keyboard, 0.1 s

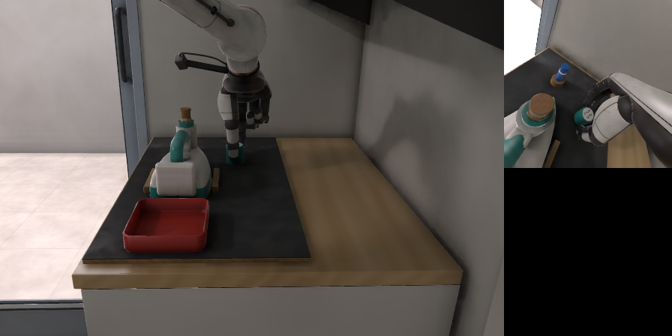R -35 310 933, 0 100 1, 3 -1 100, 56, tips 21 28 176, 34 104 178, 9 105 178, -14 57 93, -31 56 83. Base. Camera 1157, 0 36 93, 100 -1 0

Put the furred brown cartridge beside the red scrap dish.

> r12 x1 middle 0 -1 0
